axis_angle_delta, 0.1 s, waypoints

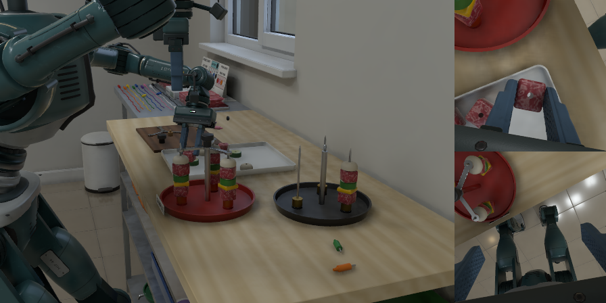R 346 -69 333, 0 0 -100, 0 -100 0, 110. L 366 269 79, -18 -43 -88, -93 37 1, 30. Base. Camera 369 -1086 499, 7 95 -30, 100 -7 0

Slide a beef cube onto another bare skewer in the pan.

right position: 0.0 0.0 0.0
left position: 7.6 -3.6 3.8; rotation: 0.00 -0.01 1.00 23.8; gripper: 2.7
base: 0.0 0.0 0.0
